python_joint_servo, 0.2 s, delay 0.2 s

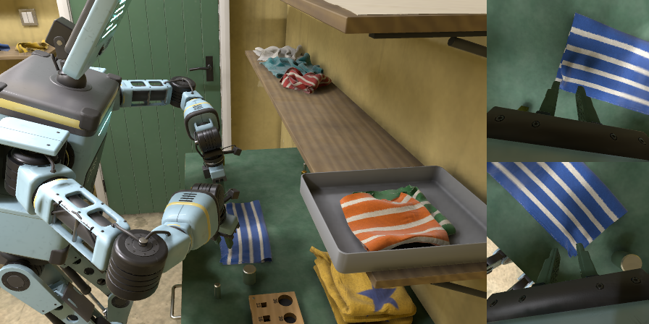R joints 92 47 -90 116 -113 64 14, 458 -139 868, 20 29 -94, 84 -54 1, 29. L joints 104 33 -101 109 -112 78 86, 470 124 871, 18 2 -98, 9 -100 0, 29. Torso joints 451. Base. Camera 416 -1027 1600, 10 88 -47, 99 -11 0
right.servo_j([1.611, 0.817, -1.568, 2.017, -1.971, 1.110, 0.244])
right.gripper.move(0.029)
left.servo_j([1.807, 0.571, -1.757, 1.905, -1.954, 1.353, 1.496])
left.gripper.move(0.029)
torso.move(0.451)
base.move(0.000, 0.000, 0.000)

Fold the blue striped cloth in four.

right.servo_j([1.620, 0.811, -1.550, 2.108, -2.096, 1.166, 0.598])
right.gripper.move(0.033)
left.servo_j([1.857, 0.510, -1.727, 1.803, -1.809, 1.375, 1.359])
left.gripper.move(0.030)
